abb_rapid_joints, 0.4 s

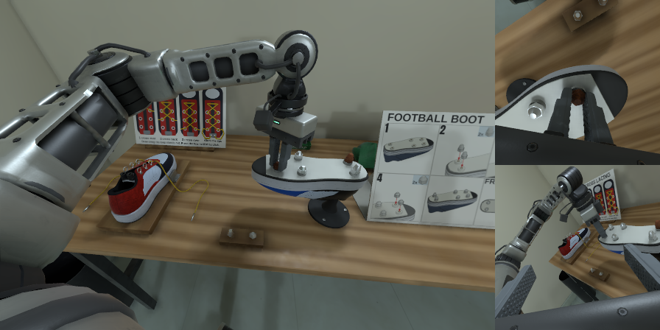R joints 22 41 31 134 -59 84 9, 299 -192 340, 28 95 -16, 88 -32 -37, 110. L joints 102 30 -87 98 -78 98 -134, 432 96 189, 0 0 -100, 39 92 0, 16. Torso joints 343. Base. Camera 119 35 428, 72 32 -62, 41 -91 0
T_ROB_R: MoveAbsJ [22.1,41.4,31.1,134.2,-59.0,84.2,9.2], vmax, fine, tool0;
T_ROB_R: g_MoveTo 110.0;
T_ROB_L: MoveAbsJ [102.3,30.4,-86.9,98.1,-78.0,97.6,-134.2], vmax, fine, tool0;
T_ROB_L: g_MoveTo 15.5;
Set_torso [343.2];
Set_base [0.0,0.0,0.0];

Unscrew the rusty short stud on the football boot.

T_ROB_L: MoveAbsJ [104.1,30.4,-89.2,98.1,-76.7,96.0,-106.2], vmax, fine, tool0;
T_ROB_L: g_MoveTo 0.0;
